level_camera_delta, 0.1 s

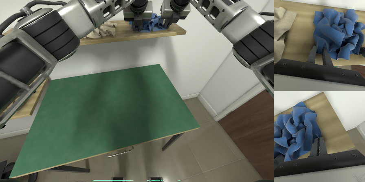R 154 183 601, -7 78 62, 100 4 6, 4. L 1 181 563, -2 79 62, 100 0 3, 20. Base. Head 0 50. Camera 1350, 0 77 64, 100 0 0

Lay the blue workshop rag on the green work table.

R500506500499500500502 L501500501500500499490 B500500500
